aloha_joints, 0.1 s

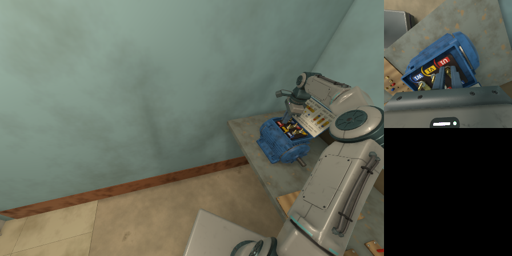R joints 22 54 38 60 -31 75 -88, 712 -51 207, 0 0 -100, 99 16 0, 12. Torso joints 545. Base. Camera -3 181 749, 64 26 -73, 38 -92 0
[0.388, 0.935, 0.661, 1.053, -0.535, 1.307, -1.533, 0.11, 0.545, 0.000, 0.000, 0.000]

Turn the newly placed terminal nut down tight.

[0.344, 0.911, 0.559, 1.049, -0.452, 1.288, -1.026, 0.00, 0.544, 0.000, 0.000, 0.000]
